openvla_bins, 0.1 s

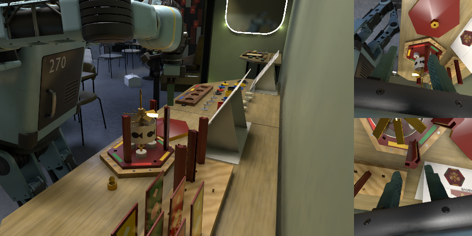R -22 -60 830, -4 93 36, -4 -36 93, 37. L -72 -295 1132, -20 98 -3, 91 18 -37, 50. Base. Camera 468, 4 -93 -37

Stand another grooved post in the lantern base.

135 129 123 127 158 140 86 128 128 128 128 128 128 117 128 128 128
